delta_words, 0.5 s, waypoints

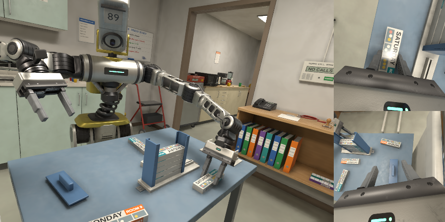R -279 164 487, 62 72 -31, -45 0 -89, 66. L 201 371 586, -29 91 -30, -73 0 69, 41. Base. Camera 1232, 3 24 97, 99 -13 0

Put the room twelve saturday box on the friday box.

R right 0 L left 16 up 166 near 3 ccw 18 close 7 B500500500
